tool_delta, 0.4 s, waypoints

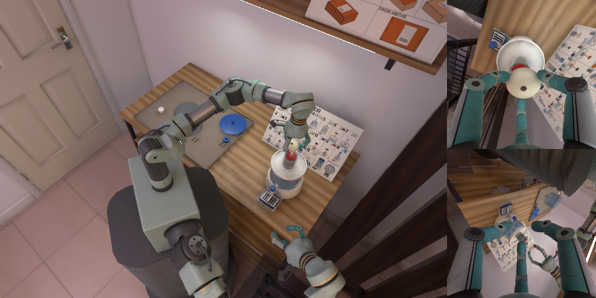R 188 967 337, -28 65 71, -24 -76 60, 40, tips 0 -28 147, 24 14 147, -24 14 147. L 266 961 717, 1 100 -1, -34 1 94, 55, tips 0 38 146, 27 -16 147, -32 -19 146. Base. Camera 1268, -1 81 59, 100 2 0

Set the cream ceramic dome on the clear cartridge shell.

R497494497499500501501t500499501i500500500m499500500 L497494501499500500485t500491498i488507496m512505496 B500500500
